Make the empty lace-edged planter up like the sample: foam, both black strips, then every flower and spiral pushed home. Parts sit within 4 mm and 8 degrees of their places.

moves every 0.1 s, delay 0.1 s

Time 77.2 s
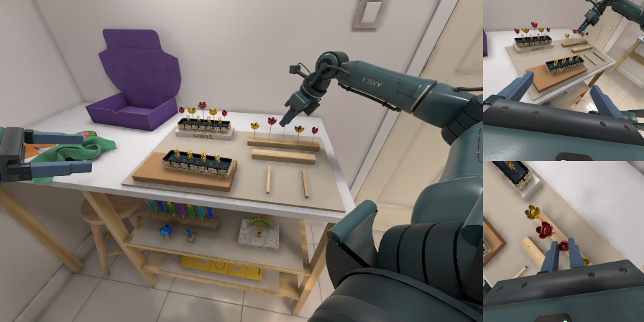C536 R536568399462586534567500574019e599533320 L422553331571539558563500423110e393576239 E465537

R476480477
R466486467500501500500
R460492462
R457493460500501500500
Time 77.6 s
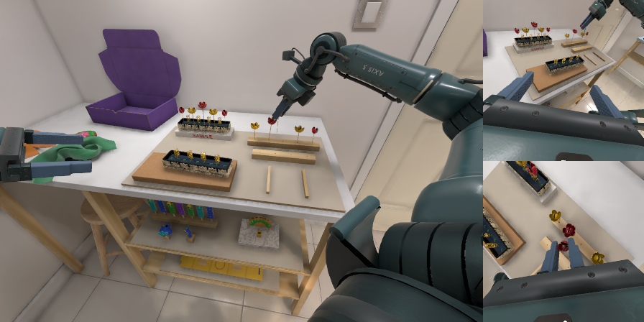C536 R529559392463586534568500574019e598531320 L422553330571539558563500423110e393576239 E465537

R454494460500501500500e487482508
R451493464500502500500e480477512
R448493470e472472515
R445494476499501500500
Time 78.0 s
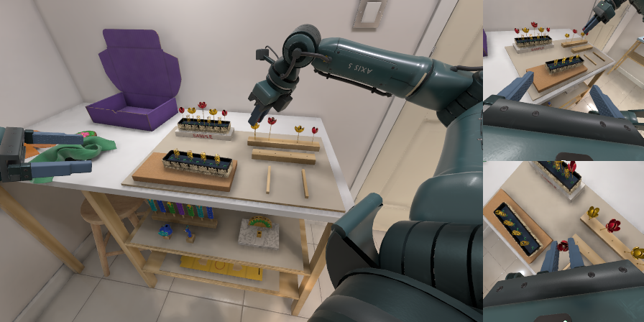C536 R507556374464586536570499572019e593525323 L422553331571539558563500423110e393576239 E465537

R443493484
R441493490499501501500
R440493497500502501500
R440494501
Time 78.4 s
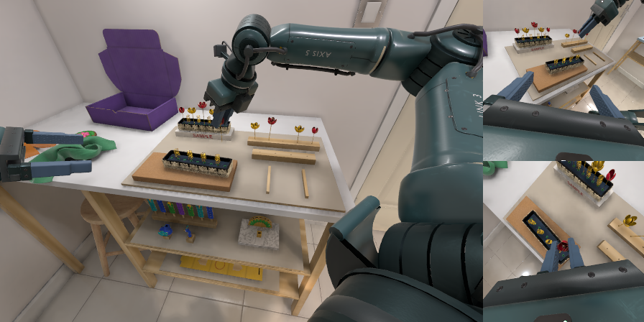C536 R483553366465587535571500571019e575512331 L422553331571539559564500423110e393576239 E465537

R442495503500501500500e444484507
R445496505e445487503
R455502504500501501500
R468512503
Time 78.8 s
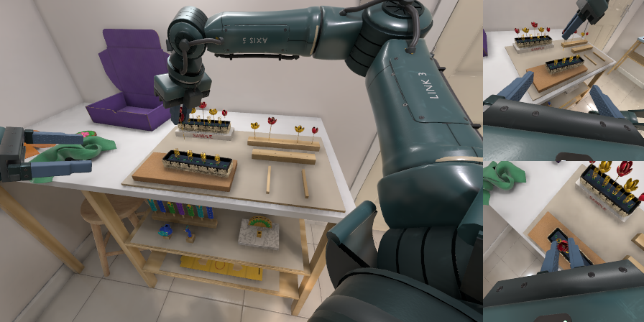C536 R458550367466587536572500569019e550505335 L423553331571539559564500423110e393576239 E465537

R482520503
R492524502
R498524501501500500500
R500521500
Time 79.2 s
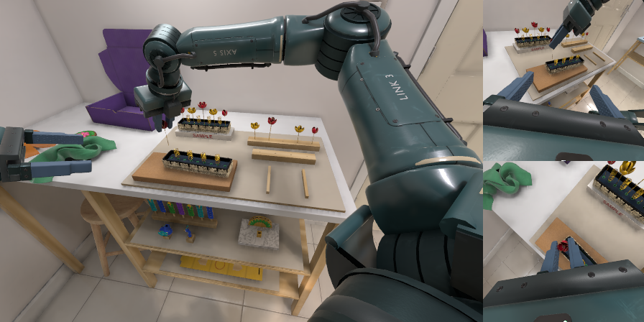C536 R448558368466587536573500569019e541507336 L422553330571539559563500423110e393576239 E465537

R500514500
hold
hold
hold
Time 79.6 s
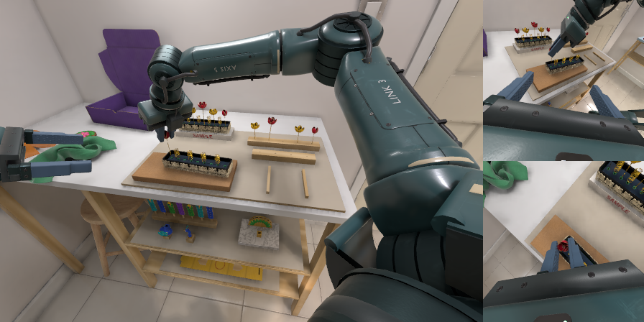C536 R448564368466586537573500569019e540510337 L422553330571539558563500423110e393576239 E465537

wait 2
R501503500
R501506499
R501508499
R501507500
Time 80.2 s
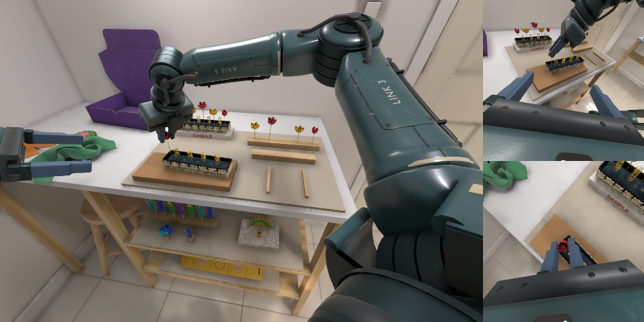C536 R448565368466586537573500569019e541510337 L422553330571539558563500423110e393576239 E465537

R500507500
R500508500
R500509500
R500508500
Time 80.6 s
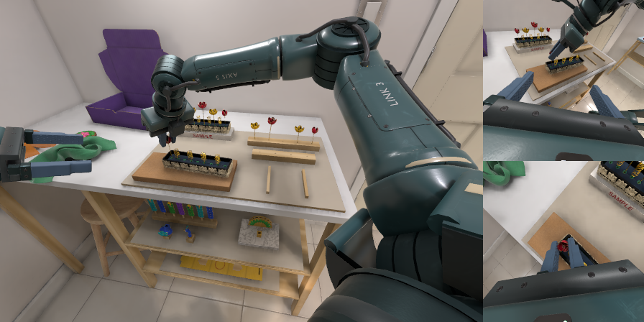C536 R448568368466586537573500569019e541511338 L422553330571539558563500423110e393576239 E465537

R500505500
hold
R500500500
R500499500
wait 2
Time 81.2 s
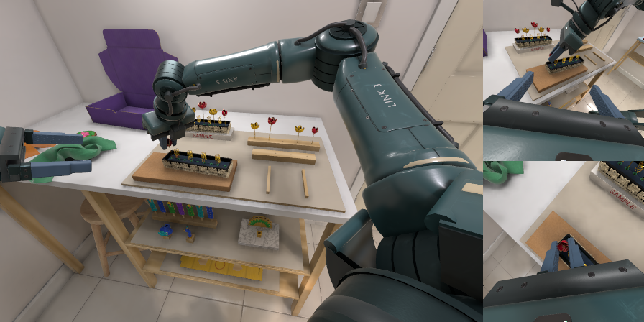C536 R449570368466586537573500569019e541512338 L422553330571539558563500423110e393576239 E465537

R500500500500500500514
hold
hold
hold
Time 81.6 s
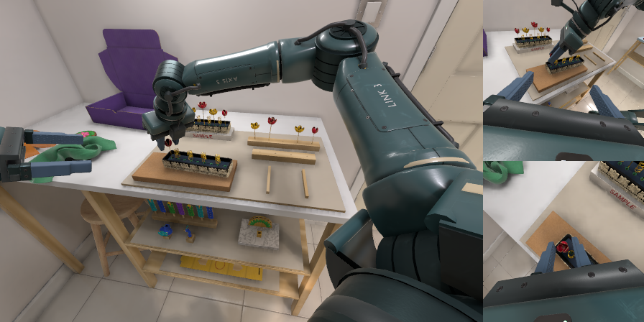C536 R449570368466586537573500569032e541512338 L422553330571539558563500423110e393576239 E465537

R500494500
R500485500
R504476501e504488495
R510470503500501500500
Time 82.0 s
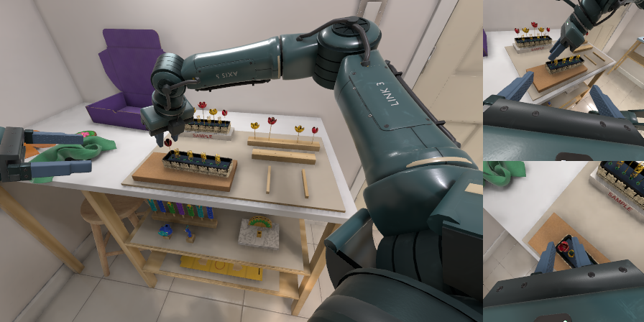C536 R449567368466586537573500569033e541511337 L422553330571539558563500423110e393576239 E465537

R524473507500504500500
R543486512499507500500
R557498515499508499500
R563504516499509499500
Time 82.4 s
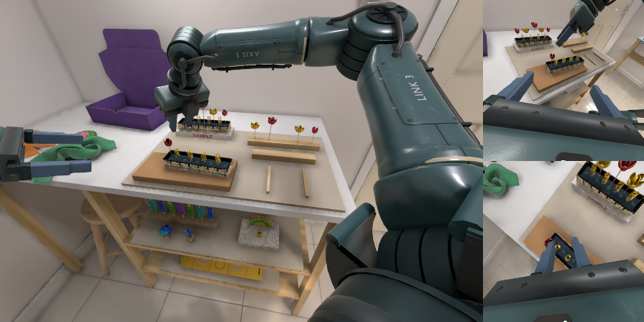C536 R462557372468587538577500563033e550507336 L422553330571539558563500423110e393576239 E465537

R563505516499509499500e550511492
R564505516499509499500e550513489
R564505516500509499500e547517487
R564505516500509499500e545521485
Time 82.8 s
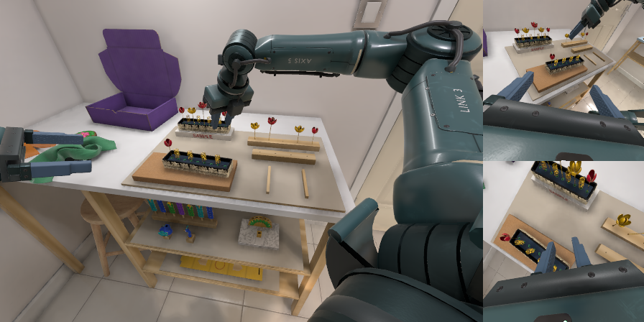C536 R490559378474587541585500553033e572512332 L422553330571539558563500423110e393576239 E465537

R563505516499509499500e541523483
R564504516499510499500
R563505516499510499500
R563504517500509499500
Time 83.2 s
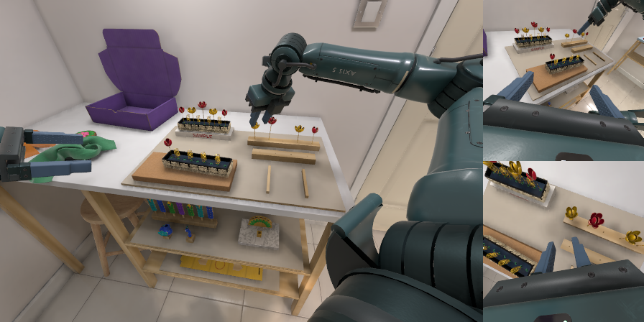C536 R517561384480588543591500541033e590522325 L422553330571539558563500423110e393576239 E465537

R564504517500509499500
R565505516499509499500
R562505515499509499500
R559506515500509499500
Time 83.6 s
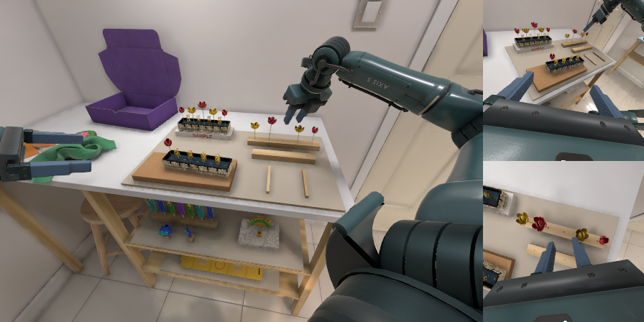C536 R541563390485588544595501530033e602535317 L422553330571539558563500423110e393576239 E465537

R547512512500508499500
R530521507
R514525504500502500500
R505523501
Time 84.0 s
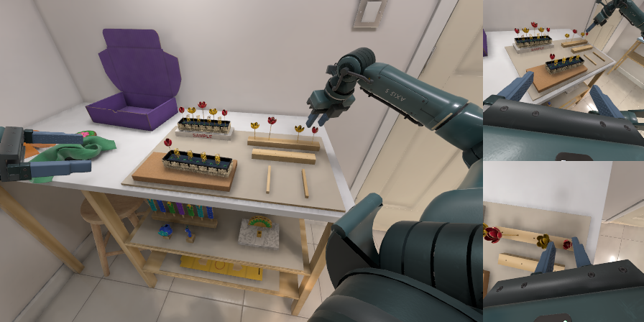C536 R561570395491589545598500520033e607542311 L422553330571539558563500423110e393576239 E465537

R501515500
R499507500
hold
hold
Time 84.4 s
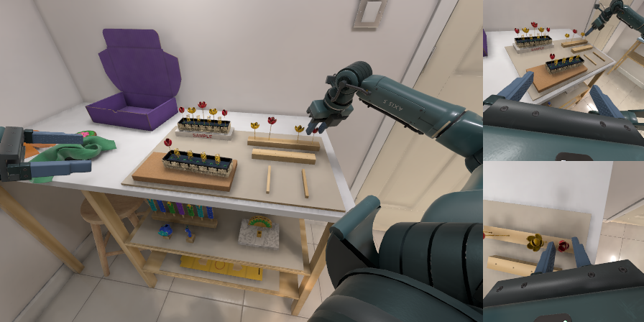C536 R562576395491589545598500520033e608544310 L422553330571539558563500423110e393576239 E465537

hold
hold
R500500500500500500497
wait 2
R500500500500500500497
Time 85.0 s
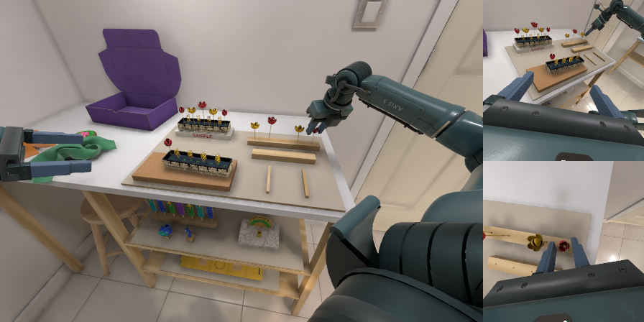C536 R562576395491589545598500520030e607544310 L422553330571539558563500423110e393576239 E465537

hold
R500500500500500500497
hold
R500500500500500500497
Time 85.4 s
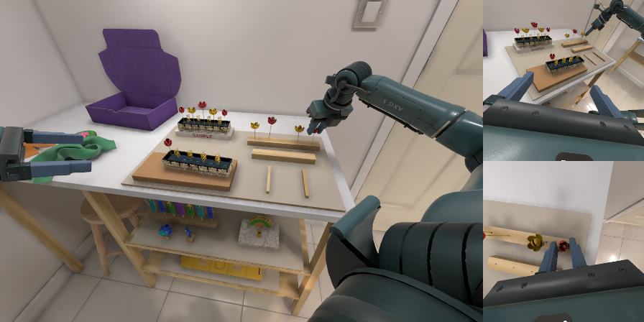C536 R562576395491589545598500520024e607544310 L422553330571539558563500423110e393576239 E465537

hold
R500500500500500500497
hold
R500500500500500500497
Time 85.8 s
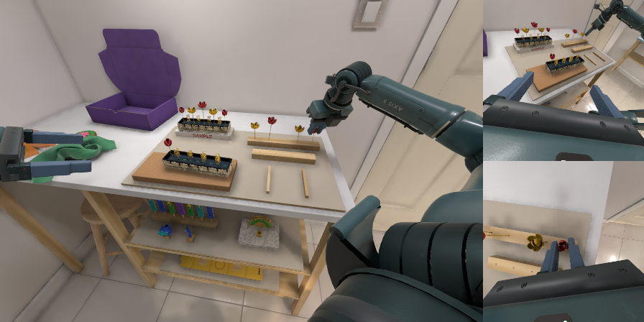C536 R562576395491589545598500520019e607544310 L422553330571539558563500423110e393576239 E465537

R500495500
R500487500
R498478499
R496472498
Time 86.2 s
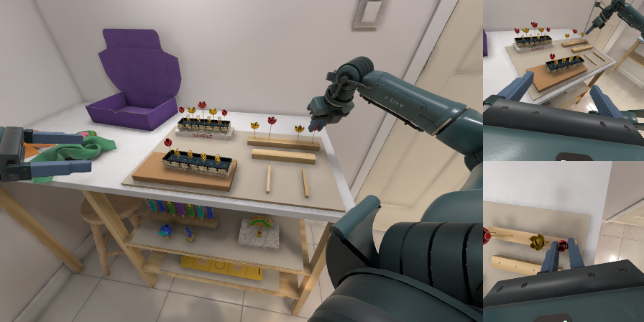C536 R562572395491589545598500520018e607543310 L422553330571539558563500423110e393576239 E465537

R487473494
R474480487500501500500
R461487480
R451493475500502499500
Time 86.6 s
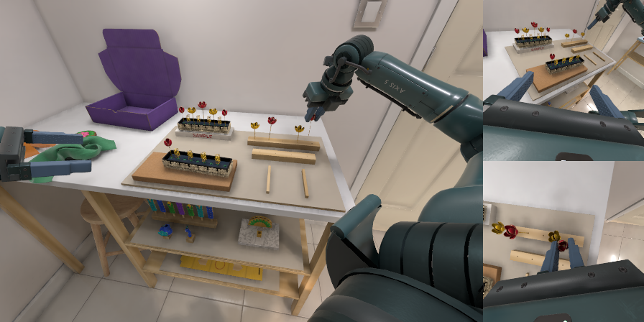C536 R554562391491589545598500519018e605540313 L422553330571539558563500423110e393576239 E465537

R447496472
R445497471500501500500e482475516
R445497471499501501500
R446496472499502501500
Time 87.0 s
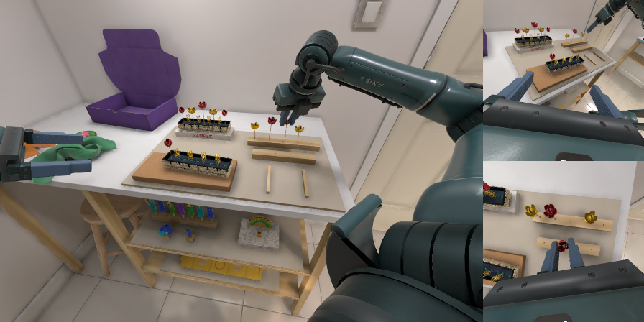C536 R534561381493589546599499517018e600532319 L422553330571539558563500423110e393576239 E465537

R446498472
R445497472500502500500
R447497472e459469517
R447497472500501501500e455470514
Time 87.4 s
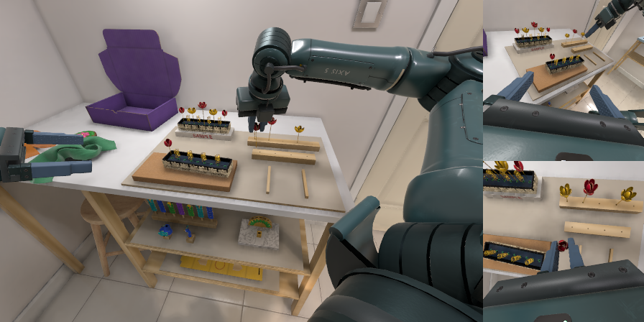C536 R508559368494589546599499514018e586520327 L422553330571539558563500423110e393576239 E465537

R455500476500501501500e459477510
R464506481e466486508
R478511489499501500500e478494506
R491515495
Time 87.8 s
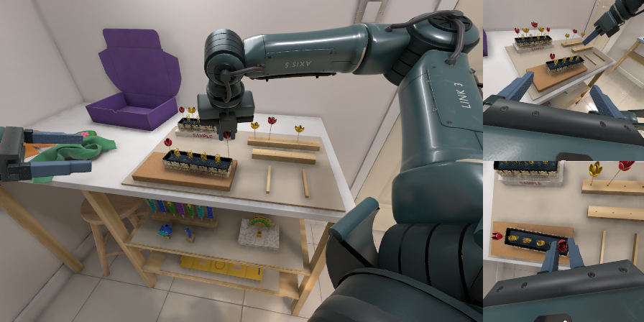C536 R491559359495589546599499513018e569509332 L423553331571539559563500423110e393576239 E465537

R498513499
R501507500
hold
hold
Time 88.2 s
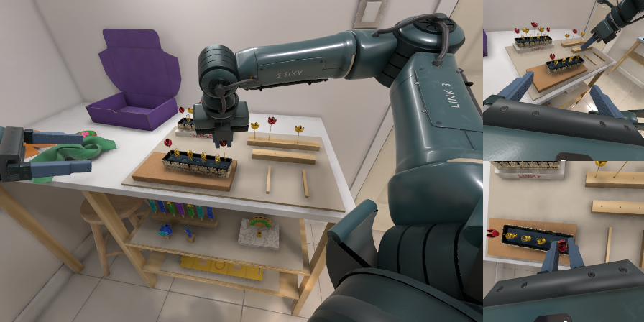C536 R489564358495589545599499512018e566510334 L422553330571539558563500423110e393576239 E465537

hold
hold
R500501500502500502500
R500503500504500503500
R501505500503500503500
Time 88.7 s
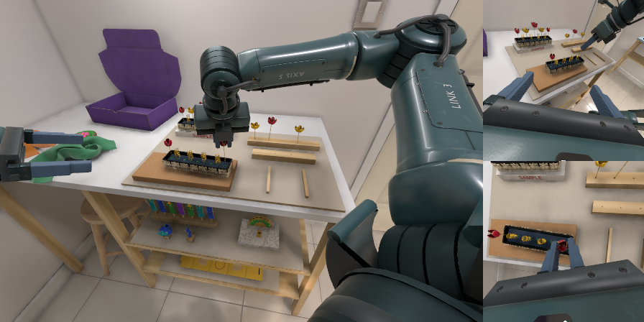C536 R489564358493588547599501512018e567511333 L422553330571539558563500423110e393576239 E465537

R500506500
R500506500
R500506499
R500507499
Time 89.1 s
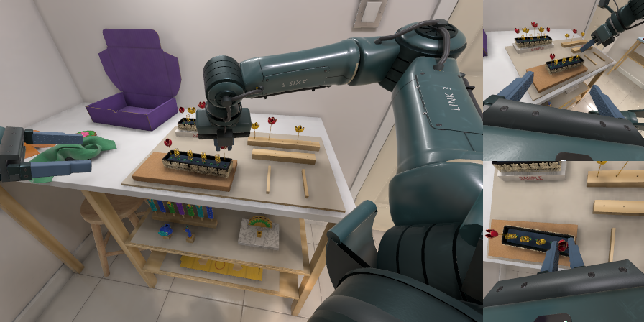C536 R489566358492587549599503512018e568512334 L422553330571539558563500423110e393576239 E465537

R500508500
R500507500
R500506500
R500504500
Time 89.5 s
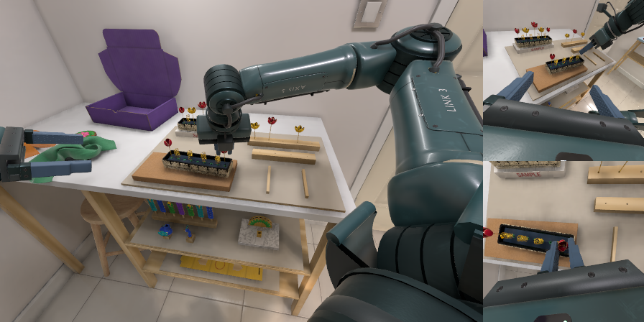C536 R489570358492587549599503512018e568513334 L422553330571539558563500423110e393576239 E465537

hold
R501501500
R501500500
hold
R500500500
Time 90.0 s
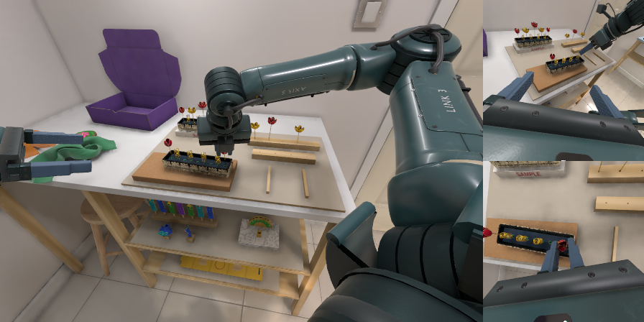C536 R489570358492587549599503512018e568513334 L422553331571539559563500423110e393576239 E465537

hold
hold
R500500500500500500526
hold
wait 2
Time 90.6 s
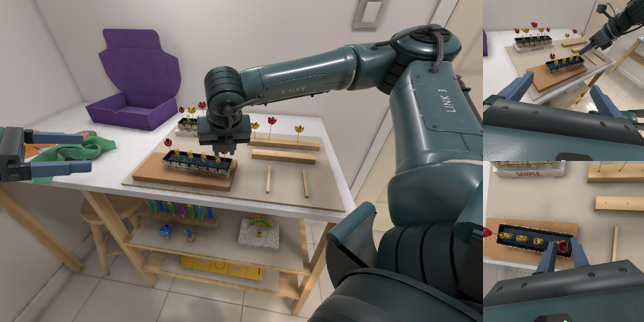C536 R489570358492587549599503512034e568513334 L422553330571539558563500423110e393576239 E465537

hold
hold
R500495500
R500488500
R502481505500498500500
